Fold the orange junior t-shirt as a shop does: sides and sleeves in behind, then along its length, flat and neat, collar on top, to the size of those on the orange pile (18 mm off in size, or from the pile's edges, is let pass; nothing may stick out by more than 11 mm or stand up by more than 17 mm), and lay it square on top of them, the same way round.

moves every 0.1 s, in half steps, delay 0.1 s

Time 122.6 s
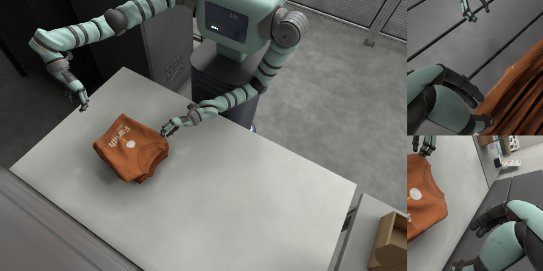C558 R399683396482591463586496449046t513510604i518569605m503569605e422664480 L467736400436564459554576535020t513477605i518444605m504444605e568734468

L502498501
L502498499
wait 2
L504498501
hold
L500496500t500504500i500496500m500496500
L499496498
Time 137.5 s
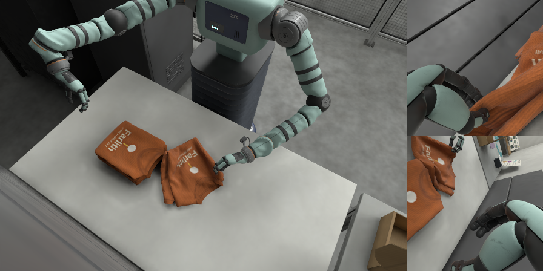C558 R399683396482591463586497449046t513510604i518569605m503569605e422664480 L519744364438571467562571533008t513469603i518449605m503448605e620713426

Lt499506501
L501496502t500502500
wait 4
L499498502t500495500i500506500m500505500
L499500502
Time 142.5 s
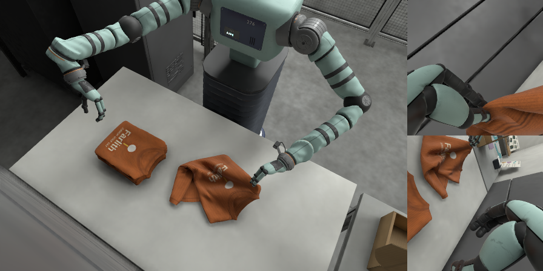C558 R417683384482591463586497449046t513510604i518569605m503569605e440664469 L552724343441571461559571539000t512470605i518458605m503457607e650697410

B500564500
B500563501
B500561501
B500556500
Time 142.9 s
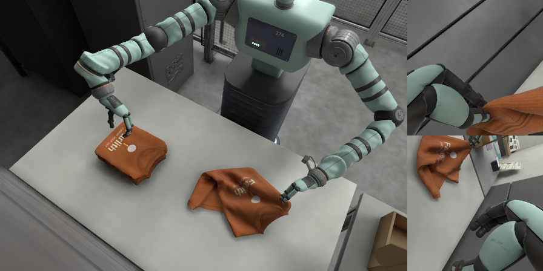C558 R444683368482591463586497449046t513510604i518569605m503569605e469664451 L579724326441571461559571539000t512470605i518458605m503457607e680697392

B500548500
B500539500
B500529500
B500518500
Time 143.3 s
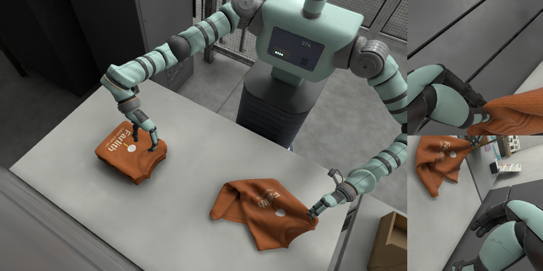C558 R460683358481591463586497449046t513510604i518569605m503569605e482664443 L595725316441571461559571539000t512470605i518458605m503457607e693697384

hold
hold
B500500500
hold
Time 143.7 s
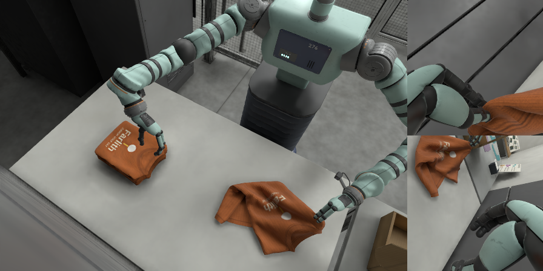C558 R463683356482591463586497449046t513510604i518569605m503569605e486664440 L598724314441571461559571539000t512470605i518458605m503457607e697697381

hold
hold
hold
hold
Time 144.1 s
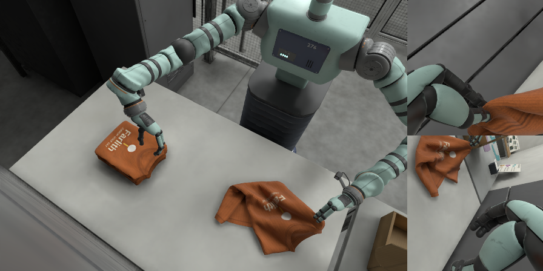C558 R464683355482591463586497449046t513510604i518569605m503569605e486664440 L599724314441571461559571539000t512470605i518458605m503457607e697697382

hold
R500500508 L491484508
R503502511 L486474511
R502504513 L484470512
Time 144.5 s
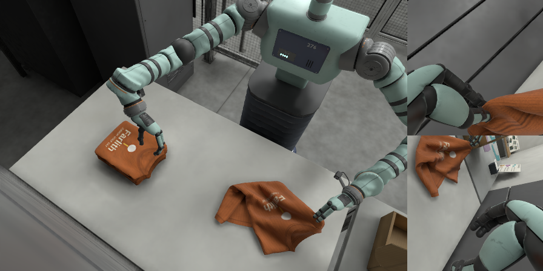C558 R464684356482591463586497449046t513510604i518569605m503569605e485666441 L597723315441571461559571539000t512470605i518458605m503457607e697695381

R502504515 L481468515499500502500
R502504515 L479466515
R501504517 L479464515498500501500
R501504517 L478462517
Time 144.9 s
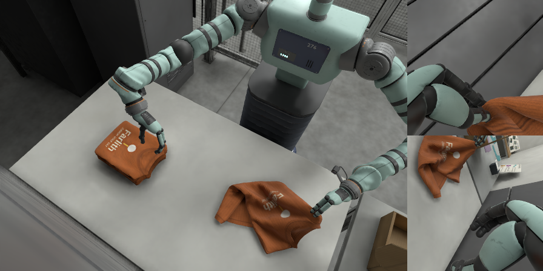C558 R464685359482591463586497449046t513510604i518569605m503569605e484669444 L593716317441570461558571539000t512470605i518458605m503457607e696692378

R501506517 L476460516499502502500
R501506517 L476462516499502502500
R503508520 L474460517498500501500
R503506520 L473458519498500501500
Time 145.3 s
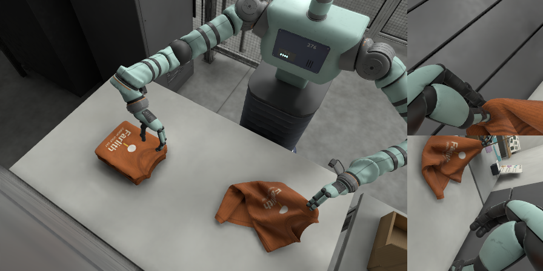C558 R464687362481591463586497449046t513510604i518569605m503569605e482672448 L588708320440569460558572538000t512470605i518458606m503457607e695689374

R503508520501502498500 L473456519499500504500
R503508520 L472456519
R503508520 L470456518498500501500
R503508520 L469456520498502501500
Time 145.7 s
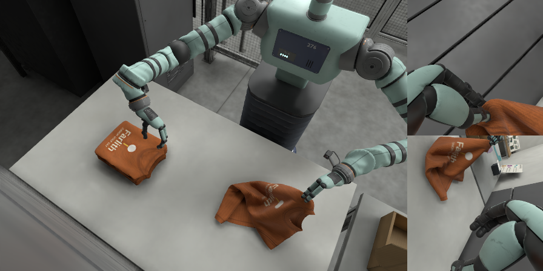C558 R465689366482591463585496448046t513510604i518569605m503569605e481676452 L581699324439568459556574537000t512470605i518458606m503457607e692686370

R502508521 L471454521499502504500
R502508521 L469454520499500504500
R504508522 L468454522497500503500e472486475
R504510522 L468454522497500503500
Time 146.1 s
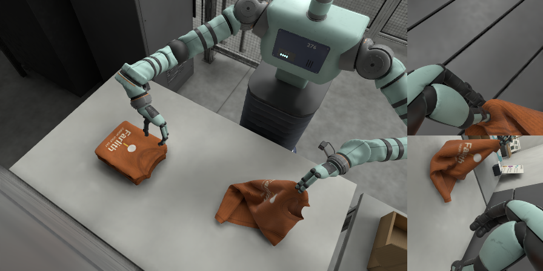C558 R465691369482591464585496448046t513510604i518569605m503569605e480678456 L575691327437566459555575536000t512470605i518458606m503457607e688684367

R502508521 L469454520497500503500
R502508521498502499500 L467454519
R504510522 L467454521499502504500
R504510522 L466454523498502506500
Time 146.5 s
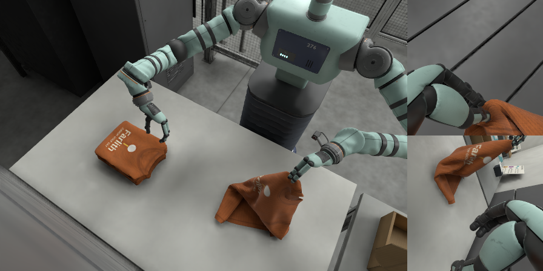C558 R465694374481591463585496447046t513510604i518569605m503569605e479682461 L568682331436564458554577535000t512470605i518458606m503456607e682681362

R502508521 L467454521
R502508521 L467454521497500503500
R502508521 L466456523497502503500
R504510520501500498500 L468456522497502503500
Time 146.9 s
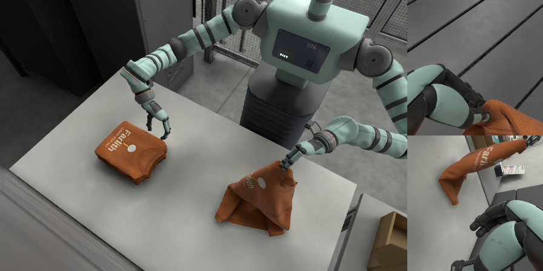C558 R466697379481591463585496447046t513510604i518569605m503569605e478685467 L559671337434561457552579533000t512470605i518458606m503456607e671680356

R504510520 L468456522497500503500
R504508520 L467458521497500503500
R503508520 L467458521499502504500e455486484
R503508520 L468458522499502504500e456482487
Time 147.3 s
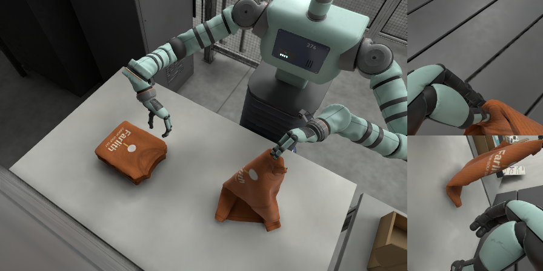C558 R466700382482591463585495447046t513510604i518569605m503569605e478687470 L552663340433560456550580532000t512470605i518458606m503456607e663679354

R504508520 L469460520497502503500
R504506520500502500500 L469462520497502503500
R503508520 L471464521
R503506518 L471464521499500504500
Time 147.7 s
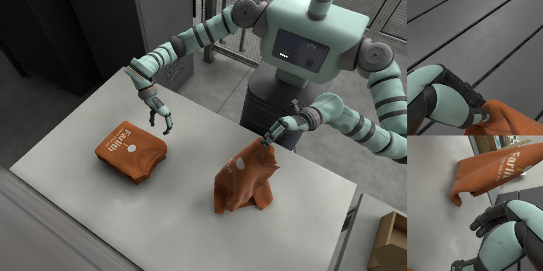C558 R467702386482591463584495447046t513510604i518569605m503569605e478689475 L544655345431557457549582530000t512470605i518458606m503456607e653676351

R504506516 L471466521499502504500
R504506516 L472466519497502503500
R504506516 L474466517
R504504514 L474468517499500504500
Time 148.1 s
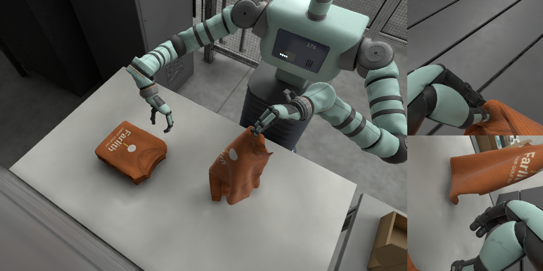C558 R467704390482591463584495446046t513510604i518569605m503569605e478691480 L536647349429555457548583528000t512470605i518458606m503456607e641672350

R504504514 L476470518499502504500e467482499
R504504514 L478472517
R505502512 L479474515499502502500
R503502511 L479476515
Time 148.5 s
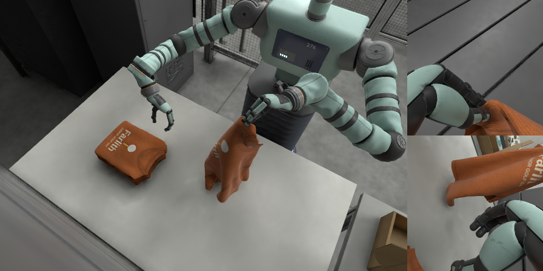C558 R467706393482591463584495446046t513510604i518569605m503569605e478692482 L530641353428554457547584527000t512470605i518458606m503456607e634669351

R503502509 L484478512
R503500505 L491486510499500502500
R503498503
hold
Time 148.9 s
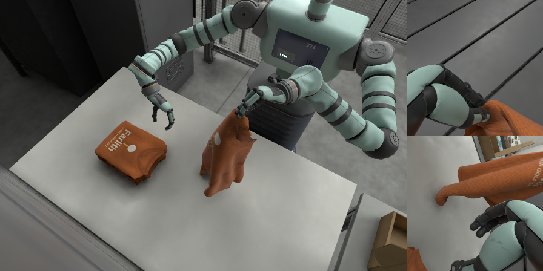C558 R467707394482591463584495446046t513510604i518569605m503569605e478693483 L527638355427554457546584527000t512470605i518458606m503456607e630667351

L506496500
hold
hold
hold
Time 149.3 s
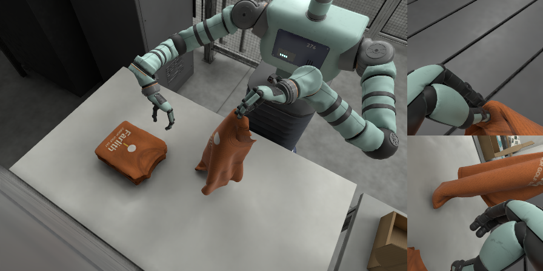C558 R467707394482591463584495446046t513510604i518569605m503569605e478693484 L527638355427553457546585527000t512470605i518458606m503456607e630667351

hold
hold
hold
hold
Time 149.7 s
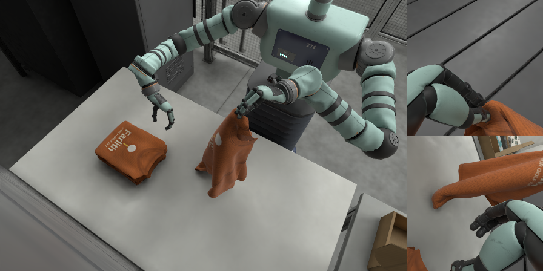C558 R467707394482591463584495446046t513510604i518569605m503569605e478693484 L527638355427553457546585527000t512470605i518458606m503456607e630667351

hold
hold
hold
hold
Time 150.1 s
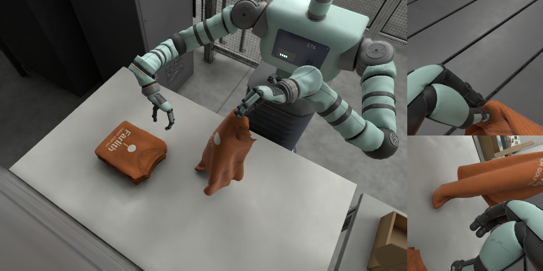C558 R467707394482591463584495446046t513510604i518569605m503569605e478693484 L527638355427553457546585527000t512470605i518458606m503456607e630667351

hold
hold
hold
hold
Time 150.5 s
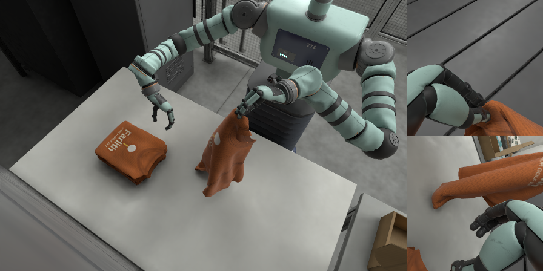C558 R467707394482591463584495446046t513510604i518569605m503569605e478693484 L527638355427553457546585527000t512470605i518458606m503456607e630667351

hold
hold
hold
hold
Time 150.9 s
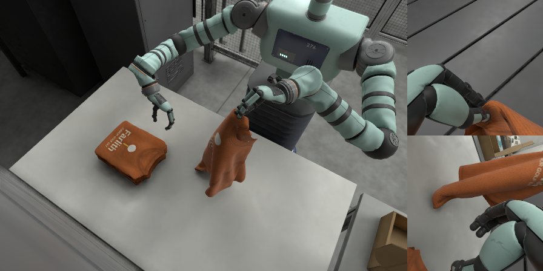C558 R467707394482591463584495446046t513510604i518569605m503569605e478693484 L527638355427553457546585527000t512470605i518458606m503456607e630667351

hold
hold
hold
hold
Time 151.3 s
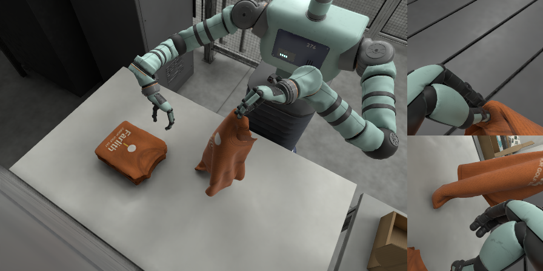C558 R467707394482591463584495446046t513510604i518569605m503569605e478693484 L527638355427553457546585527000t512470605i518458606m503456607e630667351

hold
hold
hold
hold
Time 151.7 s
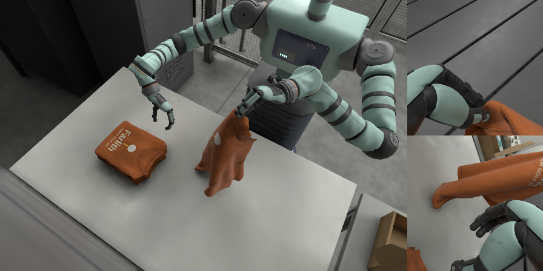C558 R467707394482591463584495446046t513510604i518569605m503569605e478693484 L527638355427553457546585527000t512470605i518458606m503456607e630667351

hold
hold
hold
hold
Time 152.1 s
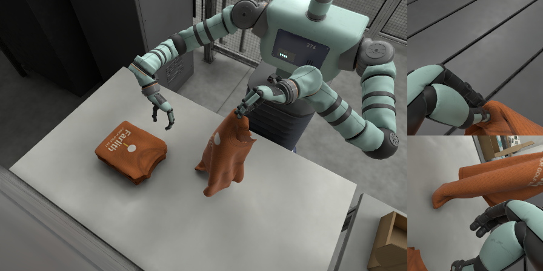C558 R467707394482591463584495446046t513510604i518569605m503569605e478693484 L527638355427553457546585527000t512470605i518458606m503456607e630667351

hold
hold
hold
hold
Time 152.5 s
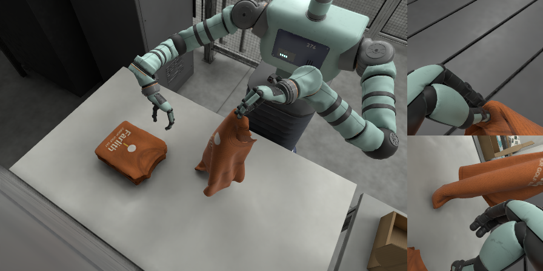C558 R467707394482591463584495446046t513510604i518569605m503569605e478693484 L527638355427553457546585527000t512470605i518458606m503456607e630667351

hold
hold
hold
hold
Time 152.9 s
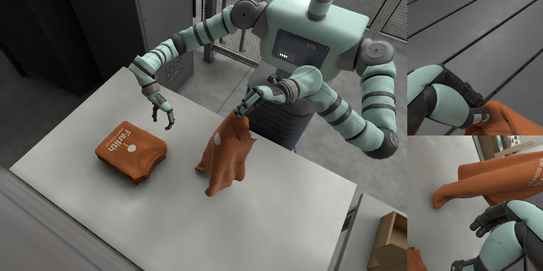C558 R467707394482591463584495446046t513510604i518569605m503569605e478693484 L527638355427553457546585527000t512470605i518458606m503456607e630667351

hold
hold
R502496499495510496500t500496500i500504500m500504500 L502496501500498500500
R503496497489520495500t500490500i500510500m500510500 L502494501
R503496497487522496500t500490500i500510500m500510500 L501492502500496500500
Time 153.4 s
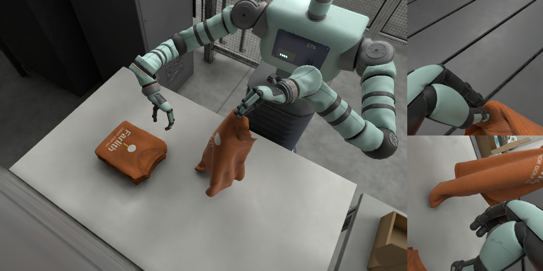C558 R467707394481590461580491440054t513506604i518573605m503573606e479695485 L527638354428554457546584528000t512470605i518458606m503456607e630667351

R504496495487522494500m500507500 L500492500500494500500
R504496495487522494500 L500492500500494500500
R504496495487520494500 L500494500500494500500
R504498495487520494500 L500492500501494498500
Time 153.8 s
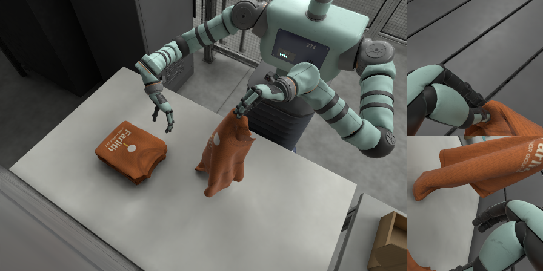C558 R467707392478588457570483431067t513500604i518579605m503579606e481699488 L526637354429554454545584529000t512470605i518458606m503456607e628667352

R504498495487520494500e522532504 L501492498501494498500
R503496497485520494500 L501492498500494500500
R503498497486520492500 L500492500500494500500
R506498495488520492500 L500492500500494500500
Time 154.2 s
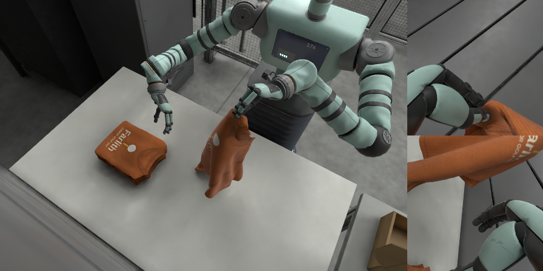C558 R467707391476584451556470422067t513499604i518579605m503579606e487707490 L525636353433555450544584532000t512470605i518458606m503456607e624666352

R506496495488520492500 L500492500502492501500
R504496495486520492500 L500492500502492501500
R504498495484520491500 L498490499501492498500
R506498495486520492500 L499490498501492498500
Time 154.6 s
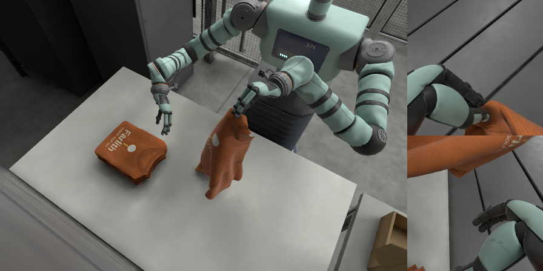C558 R467707390474581447543460419067t513499604i518579605m503579606e491711491 L524635353435555448543583535000t512470605i518458606m503456607e622666353

R506496495486518492500 L500492500500492500500
R506496495486518492500 L500492500500492500500
R506496495486518490500 L498490499500492500500
R507498496484518489500 L499490498500492500500
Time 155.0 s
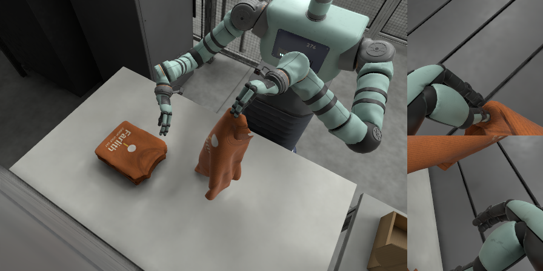C558 R468707388472577442528449419067t513499604i518579605m503579606e497717491 L523634353439556444542583538000t512470605i518458606m503456607e618665354

R507498496484518489500e546532484 L499490498500492500500
R507496496484518489500 L498490499500490500500
R505498497486518490500 L498490499500490500500
R507500498486518490500 L498490499500490500500
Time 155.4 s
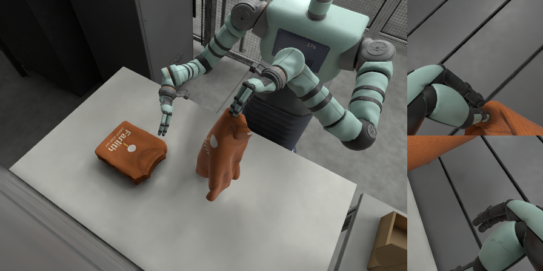C558 R468707387470572437509437423067t513499604i518579605m503579606e508725488 L522632352444557440539582541000t512470605i518458606m503456607e613663356

R507498496484516489500 L498490499500490500500e486490506
R507496496485516487500 L498490499500492500500
R507496496485516487500 L498490499500492500500
R507498496485516487500 L498490499502490501500
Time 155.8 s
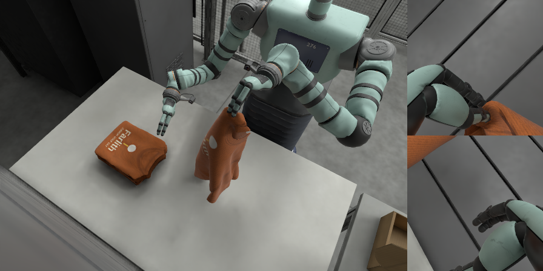C558 R469707386469568434496429429067t513499604i518579605m503579606e516729485 L521631351448557437537582544000t512470605i518458605m503456607e611662358

R507498498485516487500e541514483 L499490498500490500500
R509498498486516485500e532512491 L498490499500490500500
R509498498486516485500e529510494 L496490499500490500500
R509498498486514485500e529508492 L496490499500490500500
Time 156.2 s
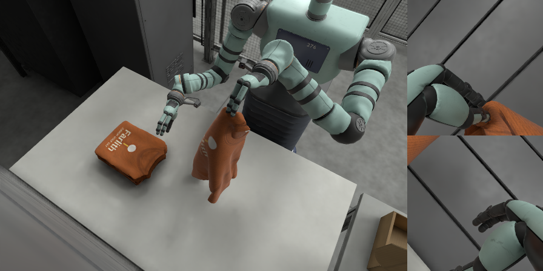C558 R470707385468564430479423439067t513499604i518579605m503579606e525732482 L520629350453558433533582547000t512470605i518458605m503456607e606661360

R511498499486514485500e532506491 L499490498500490500500
R511498497486514485500e533506489 L498490499500490500500
R511498497486514485500e533504487 L498490499498490499500
R511498499486514485500e536504485 L498490499498490499500
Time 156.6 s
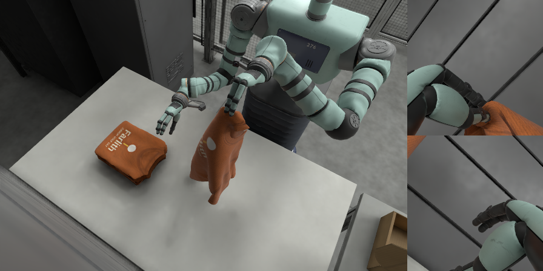C558 R472707384467560427464420451067t513499604i518579605m503579606e532733480 L519628350458558430530582549000t512470605i518458605m503456607e602660362

R511498499486512483500e536502485 L498490499500490500500
R511500499486512483500e536502484 L496490499499492502500
R510500501486512483500e538500484 L496490499499492502500
R511500499484512483500e538500484 L499490498500490500500
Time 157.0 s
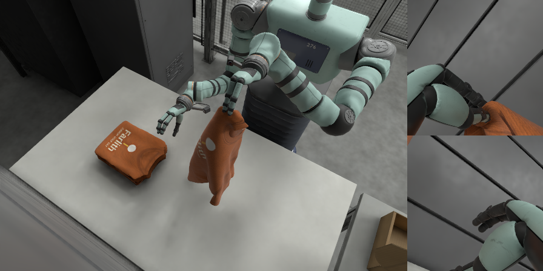C558 R474708384467556424450421464067t513499604i518579605m503579606e540734477 L518627349463557427526582551000t512470605i518458605m503456607e599658365

R511498499486512485500e534498483 L498490499498490499500
R508498500492506491500
hold
L504496501
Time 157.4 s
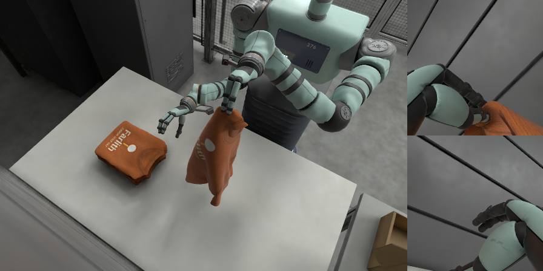C558 R475708384467552421441424474067t513499604i518579605m503579606e546734475 L517625348467557425524582552000t512470605i518458605m503456607e596657367

hold
hold
hold
L504496501
R501494502 L506496502
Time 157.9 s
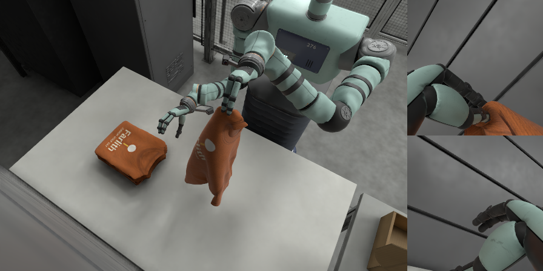C558 R475708384467552421441424474067t513499604i518579605m503579606e546734475 L517625348467557425524582552000t512470605i518458605m503456607e596657367

hold
R502496501
hold
hold
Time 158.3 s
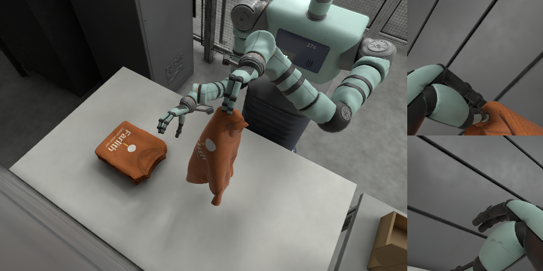C558 R475708384467552421441424474067t513499604i518579605m503579606e546734475 L517625348467557425524582552000t512470605i518458605m503456607e596657367

hold
Re488500507
Re458504529
Re433502545
